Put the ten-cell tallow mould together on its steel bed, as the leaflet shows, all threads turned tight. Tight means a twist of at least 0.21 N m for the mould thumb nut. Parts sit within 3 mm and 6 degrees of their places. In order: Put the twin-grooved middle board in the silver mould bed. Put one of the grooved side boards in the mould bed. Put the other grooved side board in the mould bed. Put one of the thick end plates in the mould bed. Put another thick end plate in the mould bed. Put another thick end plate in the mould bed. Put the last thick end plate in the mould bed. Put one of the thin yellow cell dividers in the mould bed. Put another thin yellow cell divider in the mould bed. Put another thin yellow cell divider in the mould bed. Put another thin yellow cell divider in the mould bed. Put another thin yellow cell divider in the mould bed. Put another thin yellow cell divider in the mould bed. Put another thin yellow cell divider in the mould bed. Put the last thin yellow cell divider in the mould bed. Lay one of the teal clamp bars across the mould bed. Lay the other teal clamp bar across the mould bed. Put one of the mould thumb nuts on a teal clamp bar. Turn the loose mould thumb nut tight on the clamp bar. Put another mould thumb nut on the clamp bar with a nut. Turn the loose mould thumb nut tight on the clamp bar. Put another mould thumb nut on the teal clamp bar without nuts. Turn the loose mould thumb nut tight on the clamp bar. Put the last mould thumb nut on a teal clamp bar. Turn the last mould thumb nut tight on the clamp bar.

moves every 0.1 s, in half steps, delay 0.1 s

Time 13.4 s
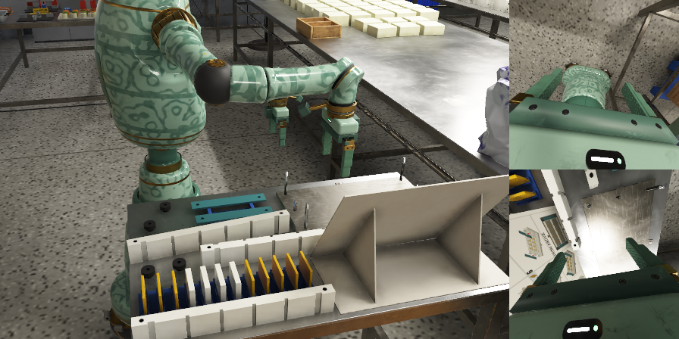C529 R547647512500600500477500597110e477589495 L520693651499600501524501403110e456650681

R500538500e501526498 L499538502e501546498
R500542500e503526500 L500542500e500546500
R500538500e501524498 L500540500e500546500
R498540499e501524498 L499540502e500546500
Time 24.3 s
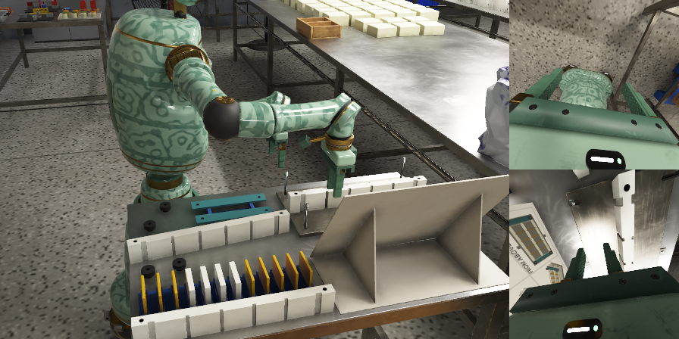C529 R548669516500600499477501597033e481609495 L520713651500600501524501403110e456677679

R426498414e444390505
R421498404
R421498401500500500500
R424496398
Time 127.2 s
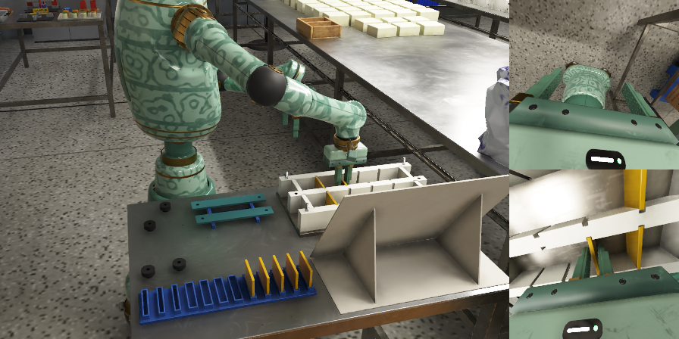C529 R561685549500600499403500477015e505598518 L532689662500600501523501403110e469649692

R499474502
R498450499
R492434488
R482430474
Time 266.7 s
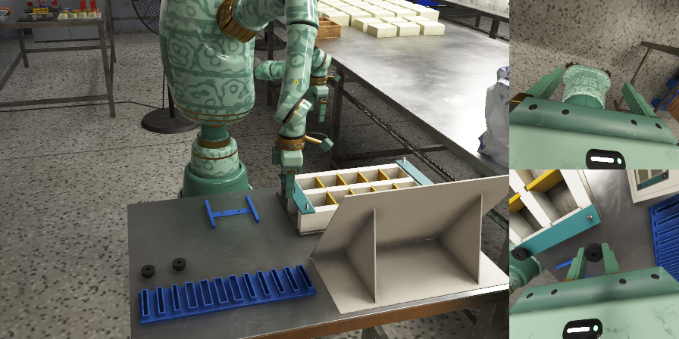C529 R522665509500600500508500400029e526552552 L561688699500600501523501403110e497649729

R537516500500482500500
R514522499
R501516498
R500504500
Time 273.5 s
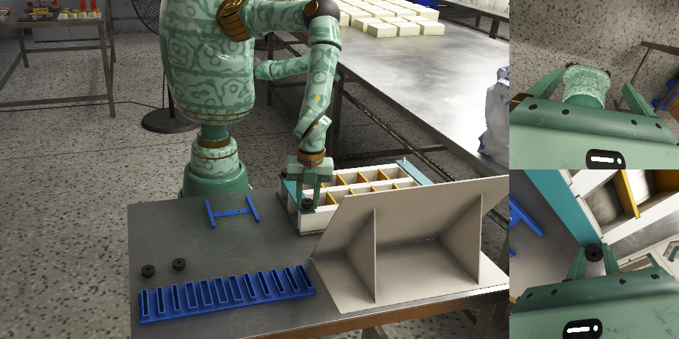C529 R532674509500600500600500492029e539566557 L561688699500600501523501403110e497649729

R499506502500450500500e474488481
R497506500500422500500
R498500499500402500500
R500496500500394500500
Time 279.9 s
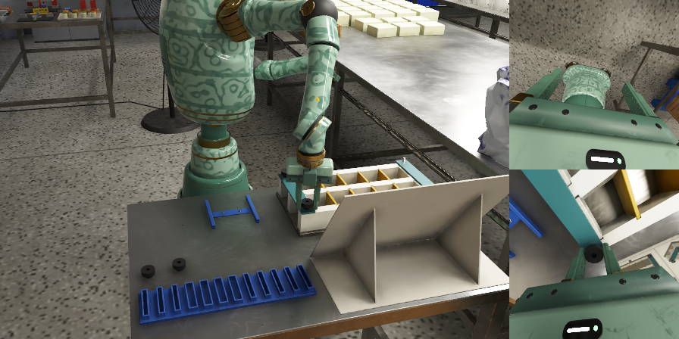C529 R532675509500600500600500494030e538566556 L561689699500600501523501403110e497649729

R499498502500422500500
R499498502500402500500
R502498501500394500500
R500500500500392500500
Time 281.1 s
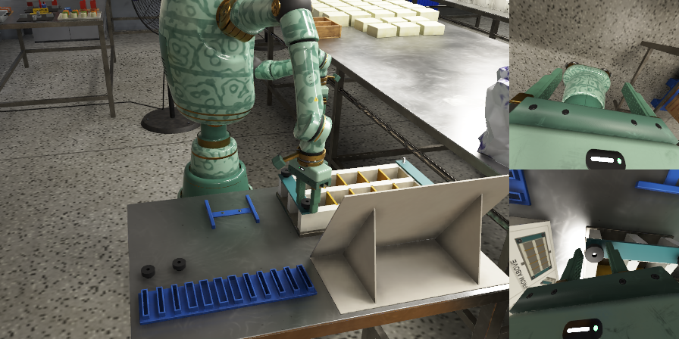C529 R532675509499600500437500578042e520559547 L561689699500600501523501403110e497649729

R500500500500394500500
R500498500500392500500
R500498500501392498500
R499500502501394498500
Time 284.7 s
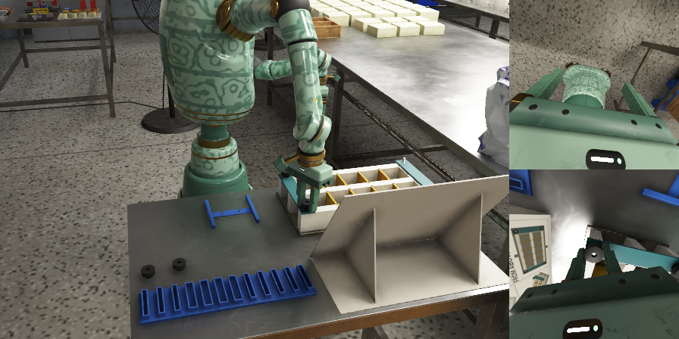C529 R532675509500600500444500583031e519559546 L561689699500600501523501403110e497649729

R500498500502606501500
R500498500502608501500
R498498499502608501500
R498498499502608501500
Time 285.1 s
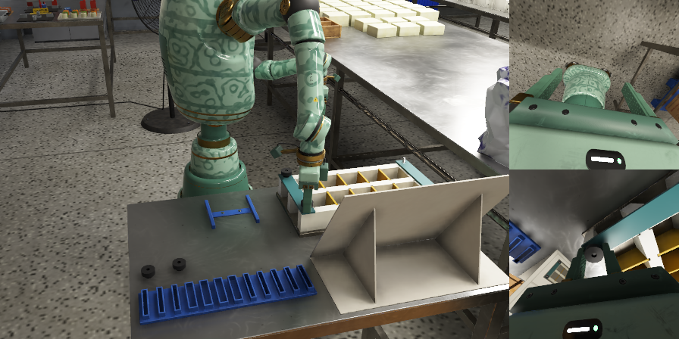C529 R532675509500600500523500597031e525560549 L561688699500600501523501403110e497649729

R498498499500608500500
R498498499500606500500
R498498499500606500500
R498498499499604502500
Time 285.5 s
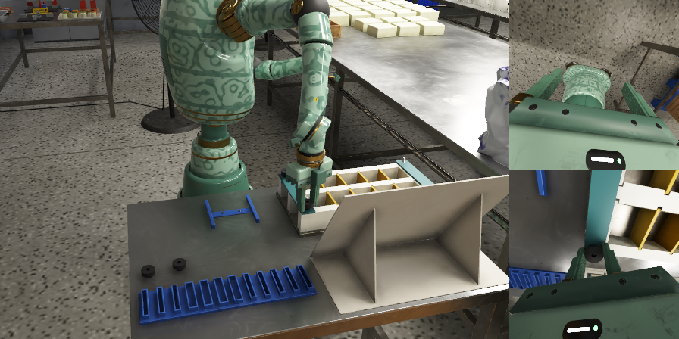C529 R532675509500600500587500549031e532563552 L561688699500600501523501403110e497649729

R498498499500584500500
R498498499500560500500
R498498499499532502500
hold
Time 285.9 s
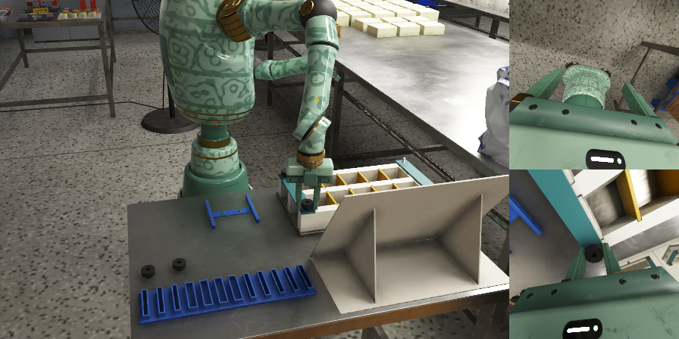C529 R532675509500600500600500494031e537565556 L561689699500600501523501403110e497649729

hold
R498498499500476500511
R498498499500450500500
R498498499500422500500
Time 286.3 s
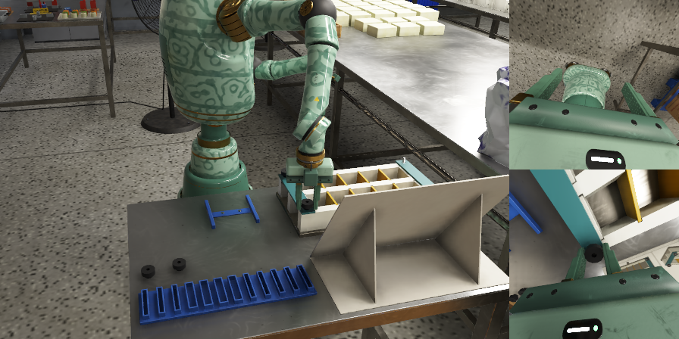C529 R532675509500600500600500504031e537565555 L561689699500600501523501403110e497649729

R498496499500400500500
R500496500500392500500
R500496500500390500500
R499498502500390500500
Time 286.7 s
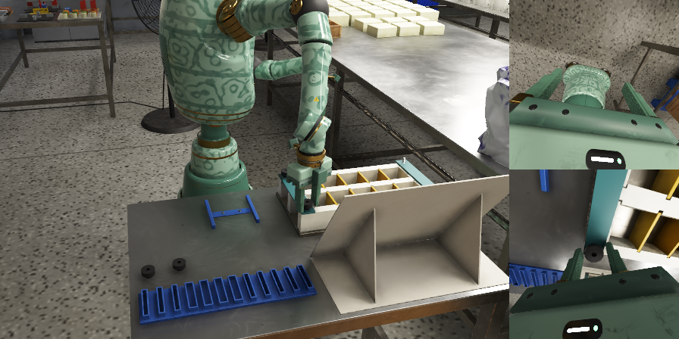C529 R532675509500600500571500570042e531562552 L561689699500600501523501403110e497649729

R499500502500390500500
R499500502500392500500
R497498500500394500500
R500498500500392500500
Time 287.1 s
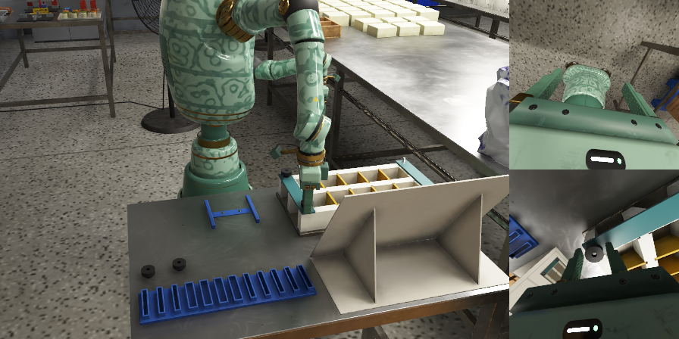C529 R532675509500600500495500600042e525560549 L561689699500600501523501403110e497649729

R500500500500392500500
R500500500500394500500
R499498502500394500500
R499500502500392500500
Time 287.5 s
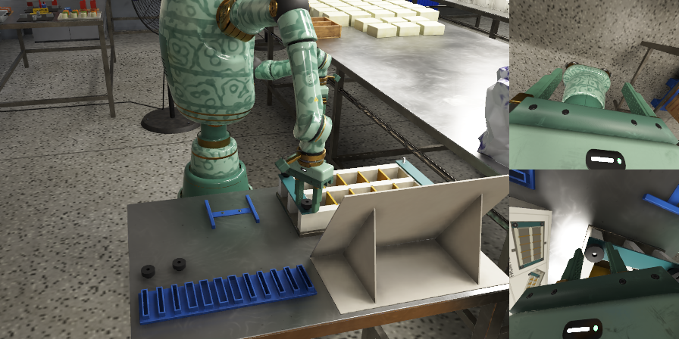C529 R532675509500600500422500563042e519559546 L561689699500600501523501403110e497649729

R499500502500392500500
R500498500500394500500
R500498500500394500500
R499500502501394498500
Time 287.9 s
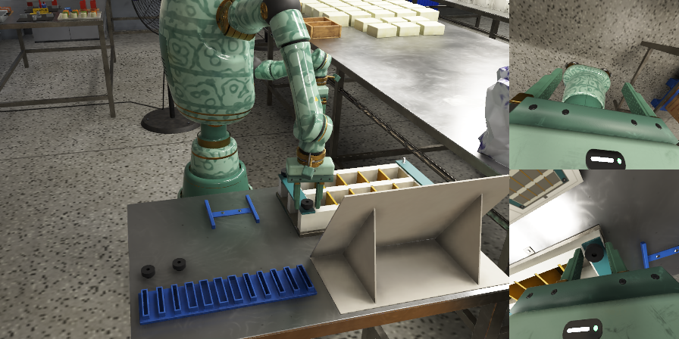C529 R532675509500600500401500485042e513559544 L561689699500600501523501403110e497649729

R497500500501394498500
R498498499500392500500
R500498500500392500500
R500500500500392500500
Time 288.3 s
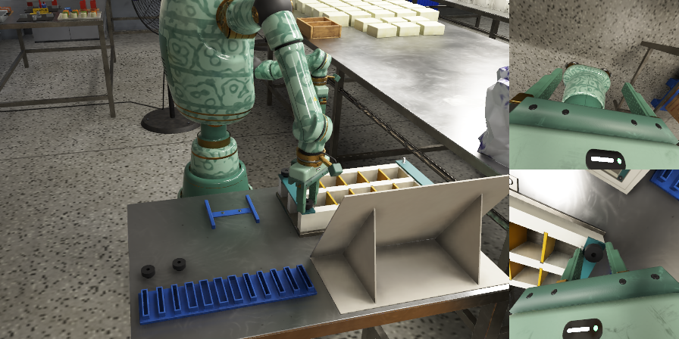C529 R532675509500600500445500417042e508560542 L561688699500600501523501403110e497649729

R500500500500394500500
R499500502501394498500
R499498502501392498500
R498498499500392500500
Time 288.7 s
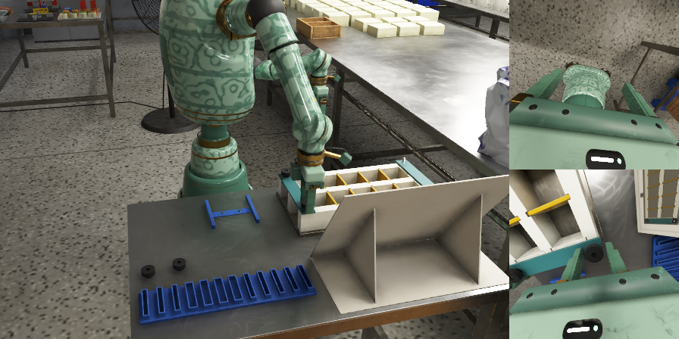C529 R531675509500600500524500403042e504561541 L561689699500600501523501403110e497649729

R498500499500396500500
R500500500500416500500
R500498500500444500479
R500498500500492500500
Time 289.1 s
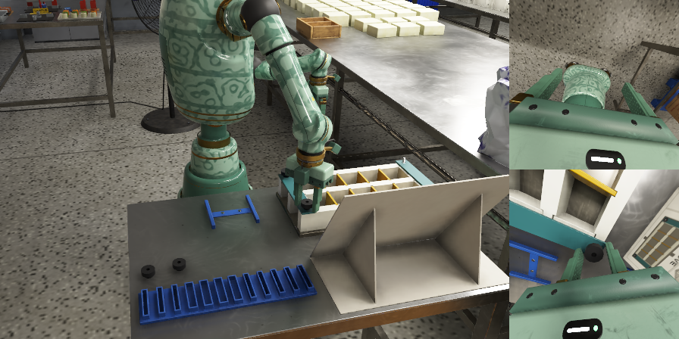C529 R531675508500600500581500441042e501562540 L561688699500600501523501403110e497649729

R500498500500538500500
R500500500500574500500
R500500500500598500500
R500500500500608500500
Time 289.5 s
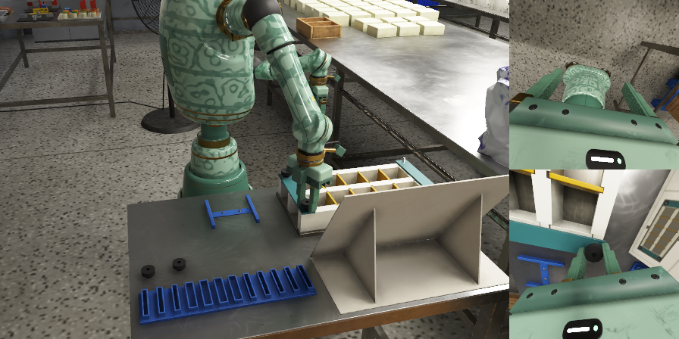C529 R531675509500600500555500417030e502562540 L561688699500600501523501403110e497649729

R500500500500608500500
R500500500499608502500
R500500500499608502500
R500500500500608500500
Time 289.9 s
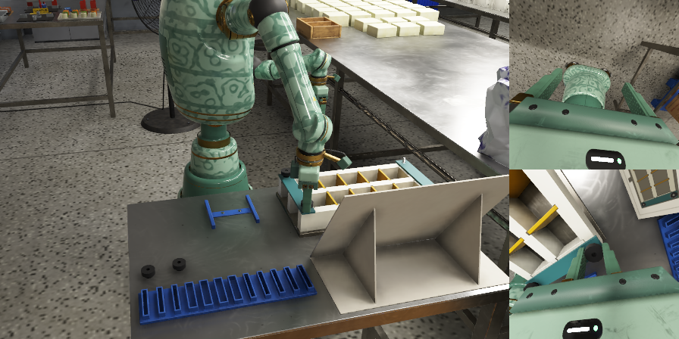C529 R531675509500600500475500403030e506561541 L561688699500600501523501403110e497649729

R500500500500608500500
R500500500499608502500
R500500500499608502500
R500500500499606502500
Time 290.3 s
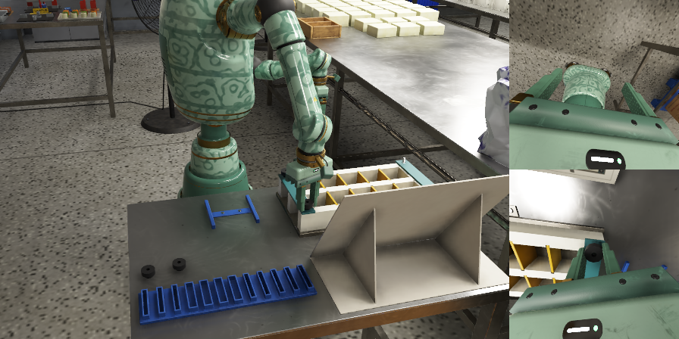C529 R532675509500600500412500453030e510560543 L561688699500600501523501403110e497649729

R500500500499606502500
R500500500499608502500
R498500499499608502500
R498500499500608503500
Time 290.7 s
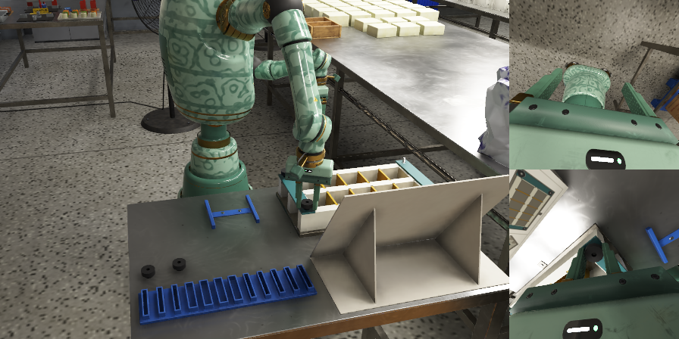C529 R532675509500600500406500534030e515559544 L561688699500600501523501403110e497649729

R498500499502608501500
R500498500500606500500
R500498500499606502500
R498498499499608502500
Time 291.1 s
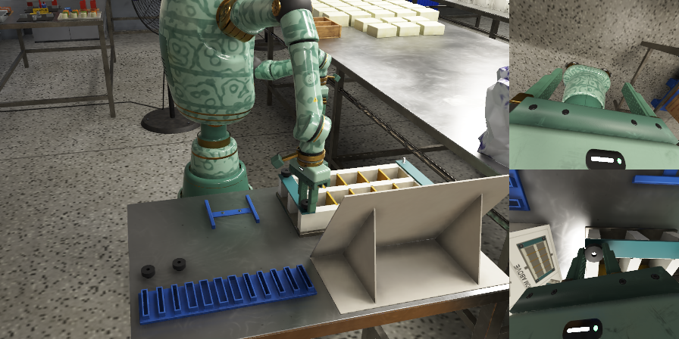C529 R532675509500600500462500592030e520559547 L561688699500600501523501403110e497649729

R498498499500608500500
R498498499500606500500
R498498499500606500500
R498498499502608501500
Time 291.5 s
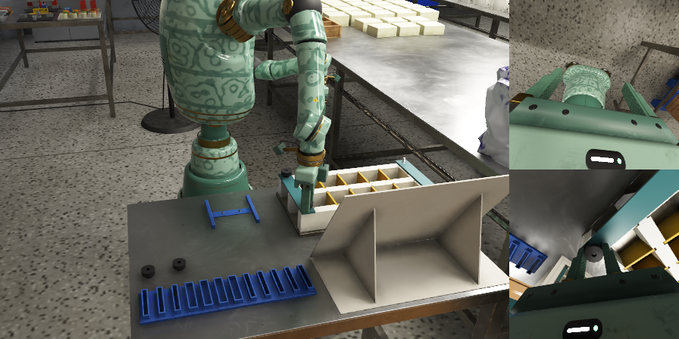C529 R532675509500600500542500591030e527561550 L561688699500600501523501403110e497649729

R498498499502608501500
R498498499499606502500
R498498499499602502500
R498498499499584502500
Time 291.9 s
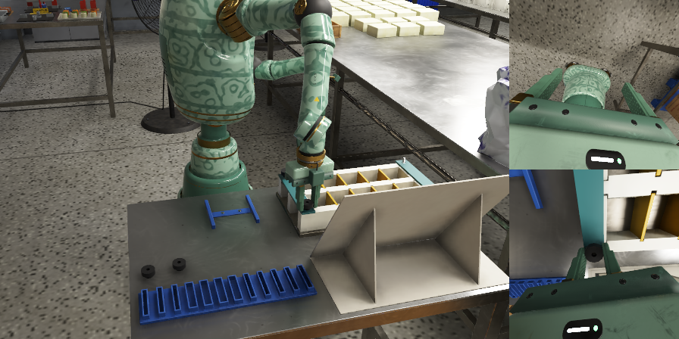C529 R532675509500600500595500530029e534563553 L561688699500600501523501403110e497649729

R500498500499560502500
R499498502500532500500
hold
hold
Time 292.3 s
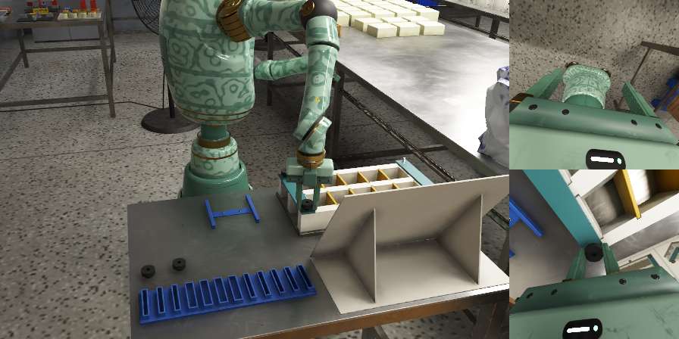C529 R532675509500600500600500492029e537566556 L561688699500600501523501403110e497649729

R499498502500500500500
hold
R499498502500488500513
R499498502500466500500
R499498502500438500500
R500498500500412500500
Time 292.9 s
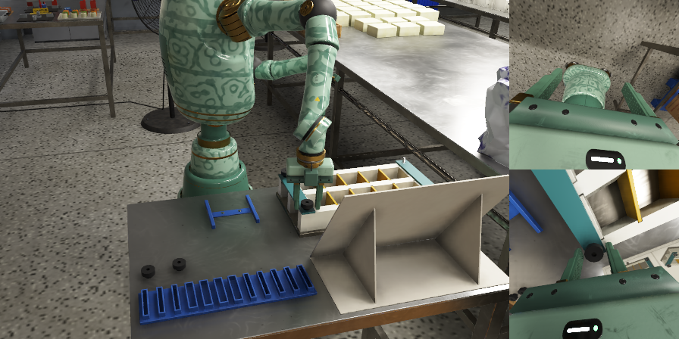C529 R532675509500600500600500504042e537565555 L561689699500600501523501403110e497649729

R500498500500396500500
R500500500500392500500
R500498500500392500500
R500498500500394500500
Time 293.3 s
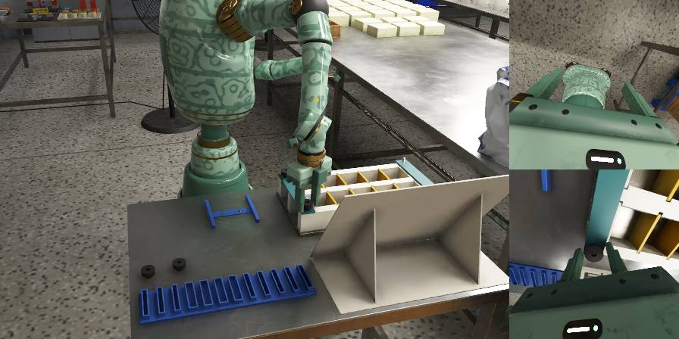C529 R532675509500600500570500571042e530562552 L561689699500600501523501403110e497649729

R499498502500394500500
R497500500500392500500
R500500500500392500500
R500498500500394500500
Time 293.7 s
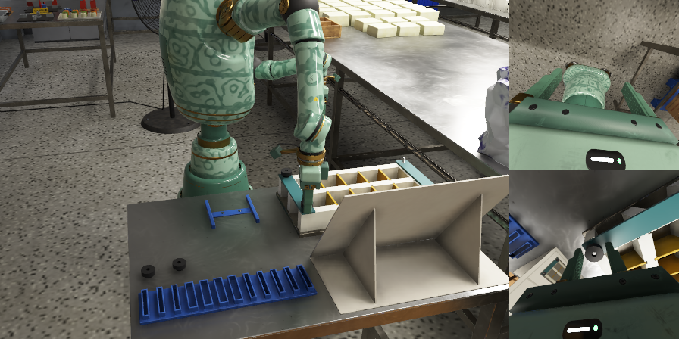C529 R532675509500600500494500600042e524560548 L561689699500600501523501403110e497649729

R499498502500394500500
R499500502500392500500
R500500500500392500500
R500500500500394500500
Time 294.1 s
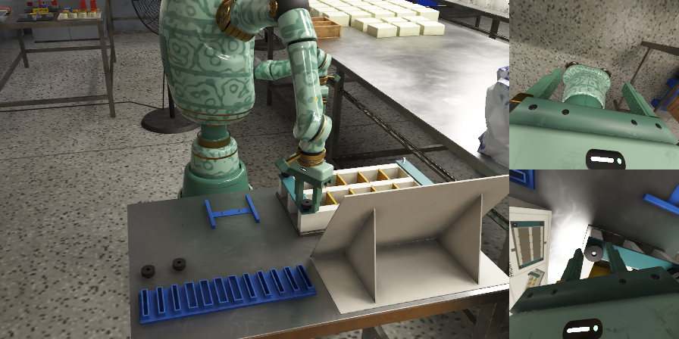C529 R532675509500600500422500563042e518559546 L561689699500600501523501403110e497649729

R500498500500394500500
R499498502500394500500
R497500500503394500500
R497500500503392500500
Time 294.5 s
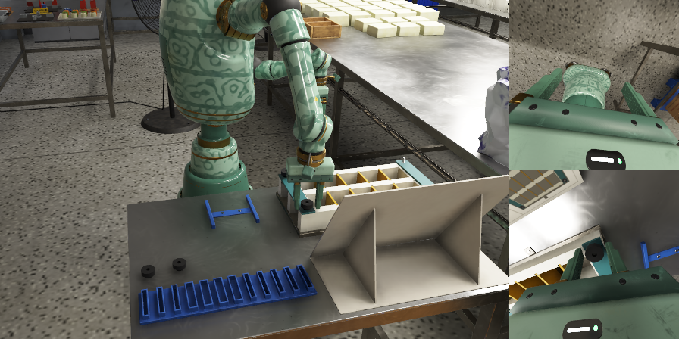C529 R532675509500600499401500485042e513559544 L561689699500600501523501403110e497649729

R500498500500392500500
R500498500498392499500
R500500500501394498500
R499500502501394498500
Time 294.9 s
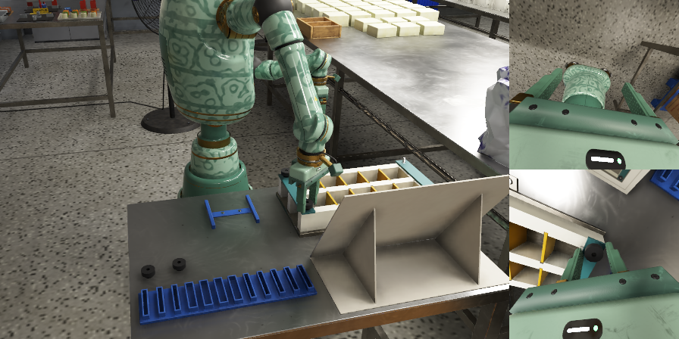C529 R532675509500600500445499417042e508560542 L561689699500600501523501403110e497649729

R499500502500392500500
R500498500500392500500
R500498500500394500500
R498498499500392500500
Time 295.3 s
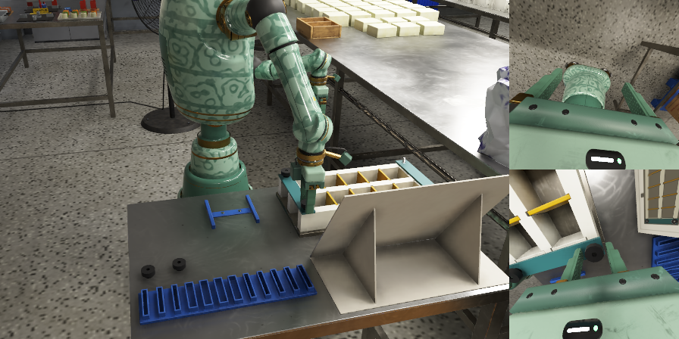C529 R532675509500600500524500403042e504561541 L561689699500600501523501403110e497649729

R498500499501404498500
R500500500501428498500
R500498500500468500479
R499498502500516500500
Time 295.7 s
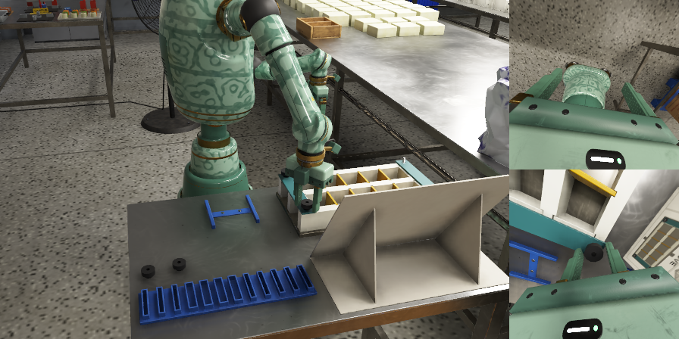C529 R531675508500600500582500442042e501562540 L561688699500600501523501403110e497649729

R499500502500558500500
R500500500500588500500
R500500500500604500500
R500500500499608502500
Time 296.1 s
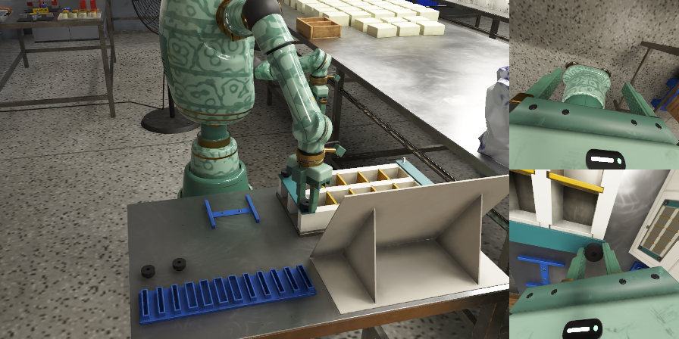C529 R531675509500600500555500417031e502562540 L561688699500600501523501403110e497649729

R500500500499608502500
R500500500500608500500
R500500500500608500500
R500500500499608502500
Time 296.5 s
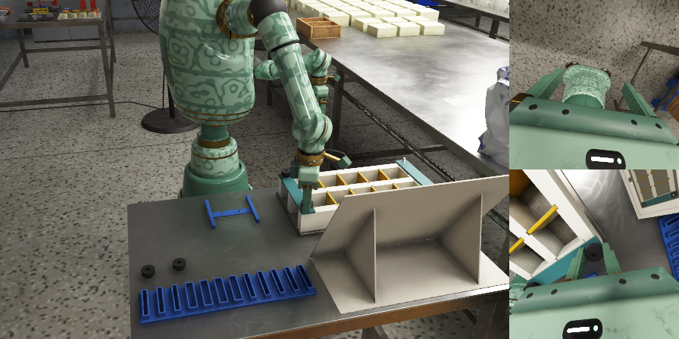C529 R531675509500600500475500403031e506561541 L561688699500600501523501403110e497649729

R500500500499608502500
R500500500499608502500
R500500500499606502500
R500500500499606502500
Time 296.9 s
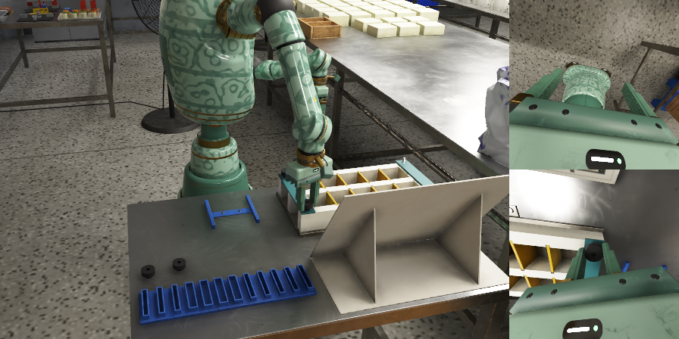C529 R532675509500600500412500453031e510560543 L561688699500600501523501403110e497649729

R498500499500608503500
R498500499500608503500
R498500499499608502500
R498500499499608502500
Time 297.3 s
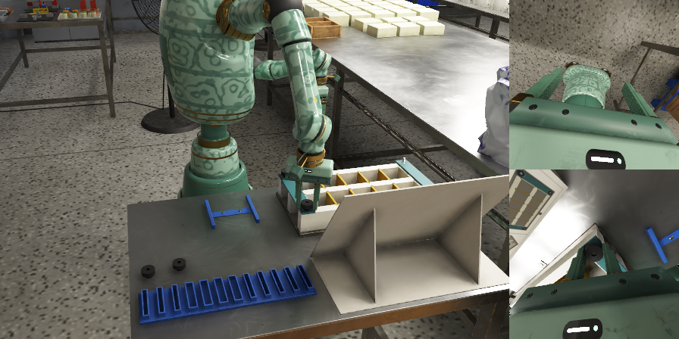C529 R532675509500600500406500534031e515559545 L561688699500600501523501403110e497649729

R498500499500606503500
R498500499500606503500
R498500499500608503500
R498500499502608501500
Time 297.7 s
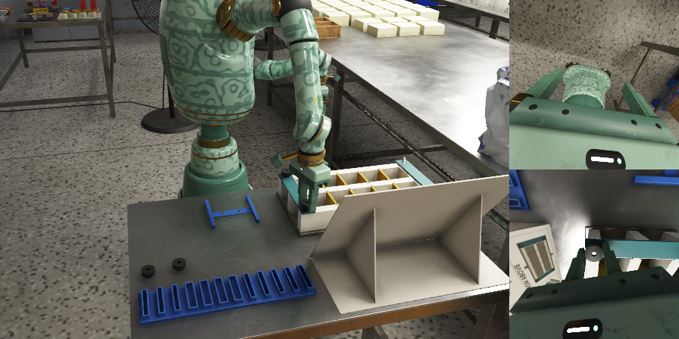C529 R532675509500600500461500592031e521560547 L561688699500600501523501403110e497649729

R500500500500592500500
R500500500498562499500
R500500500499544502500
R500500500500482500500
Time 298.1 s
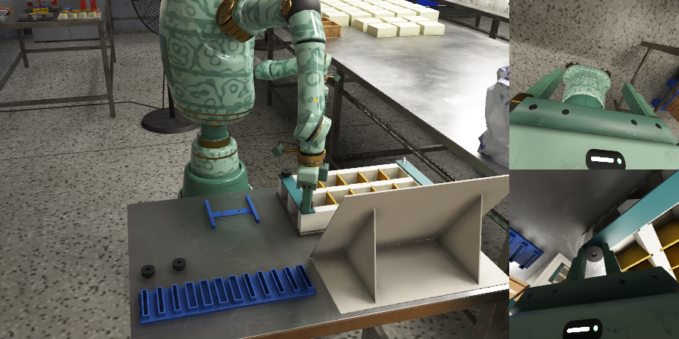C529 R532675509500600500526500597029e526561549 L561688699500600501523501403110e497649729

hold
hold
hold
hold
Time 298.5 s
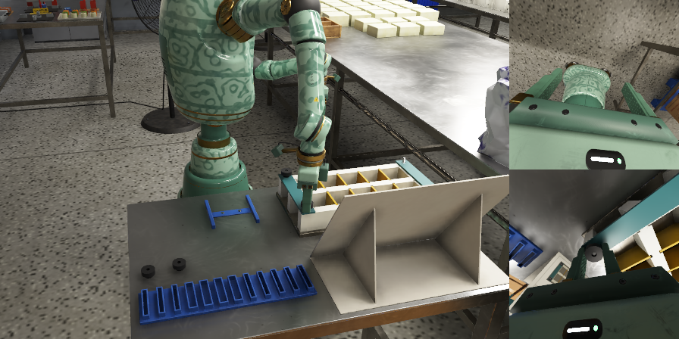C529 R532675509500600500519500598029e526560549 L561688699500600501523501403110e497649729

R500500500500508500500
R500500500500520500500
R500500500500524500500
R500500500500522500500
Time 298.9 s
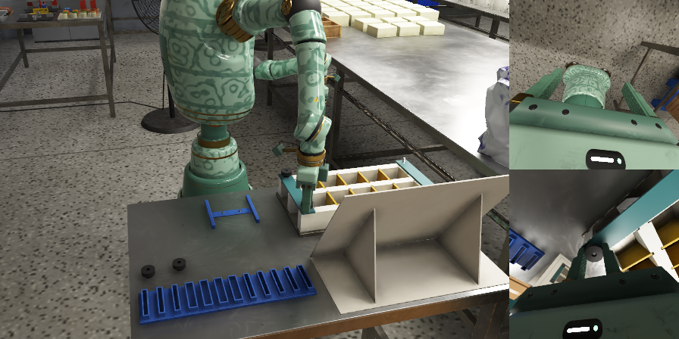C529 R532675509500600500527500596029e526561549 L561688699500600501523501403110e497649729

R500500500500516500500
hold
hold
R500500500500504500515
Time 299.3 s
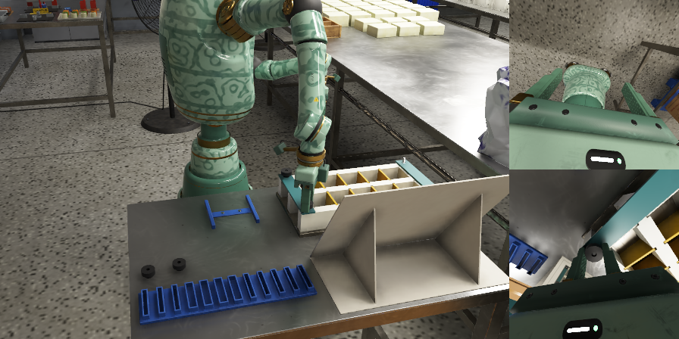C529 R532675509500600500534500594029e527561550 L561688699500600501523501403110e497649729

hold
R499498502
R497498500
R497494500
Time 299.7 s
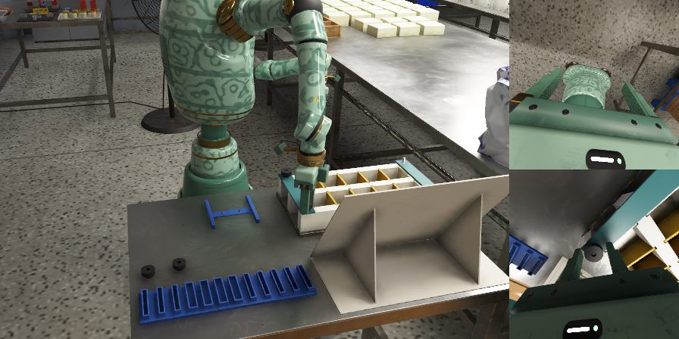C529 R532675509500600500535500594044e527561550 L561689699500600501523501403110e497649729

R498476499
R500456503
R496454523
R490466539
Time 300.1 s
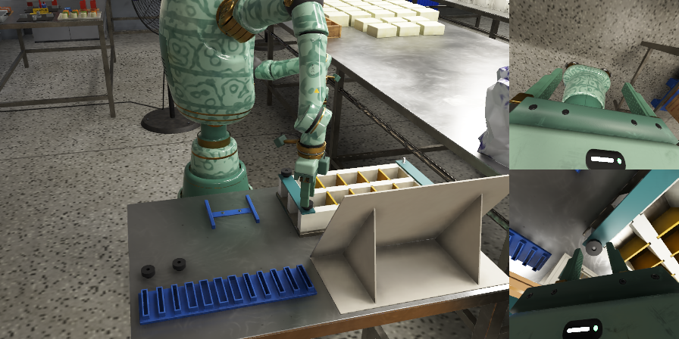C529 R532669510500600500535500594044e527557551 L561689699500600501523501403110e497649729

R491494529
R497516513
R499518504
hold
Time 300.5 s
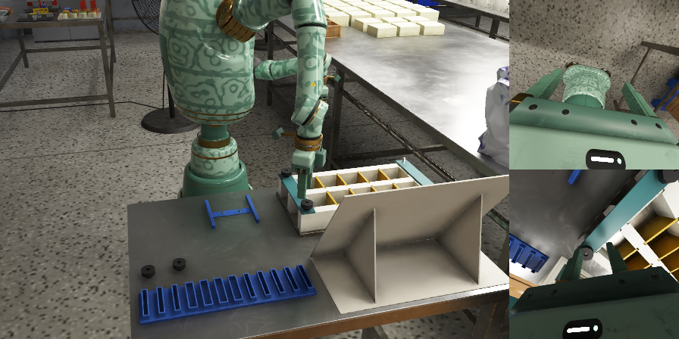C529 R530668515500600500535500594044e528552553 L561688699500600501523501403110e497649729

hold
hold
hold
B500494500
